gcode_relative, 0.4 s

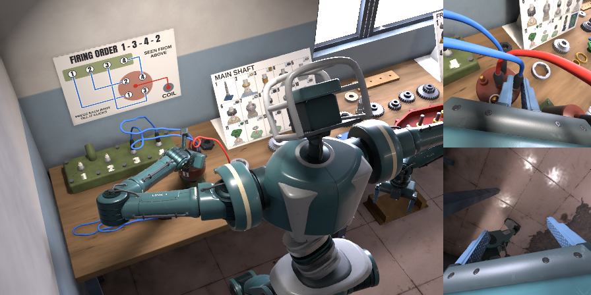R 137 -431 695, 0 0 -100, -70 -71 0, 110. L 455 191 899, 55 -52 -66, -69 -72 -1, 16. Base. Camera -785 543 2211, 67 -24 -70, -37 -93 -3

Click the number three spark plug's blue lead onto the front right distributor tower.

T2 G91 G1 X0.0 Y0.1 Z-3.3 A0.0 B0.0 C0.0 S0.0
